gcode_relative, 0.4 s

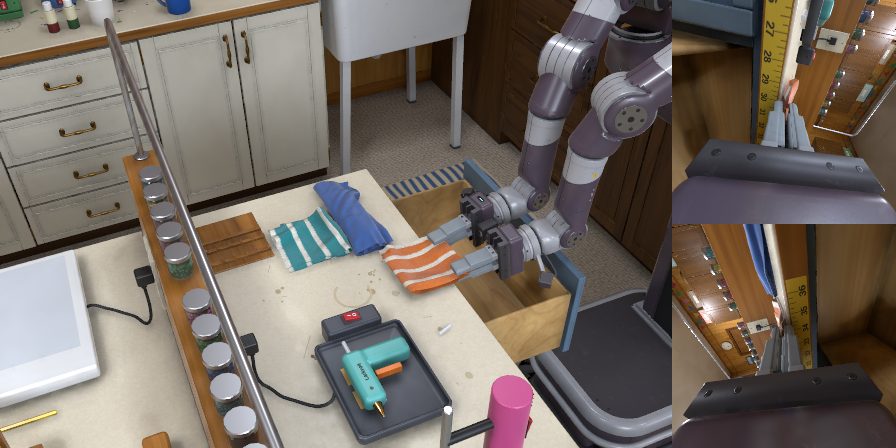R 589 -38 812, 98 8 -16, -16 0 -99, 4. L 588 55 810, 99 -4 -16, 16 0 99, 7. Base. Camera 1129 924 1780, -25 -72 -64, -93 36 -4

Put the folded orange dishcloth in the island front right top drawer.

T1 G91 G1 X-1.0 Y0.1 Z10.6 A-0.2 B3.0 C0.0 S1.6
T2 G91 G1 X-1.0 Y0.7 Z10.9 A0.2 B3.1 C-0.1 S8.0
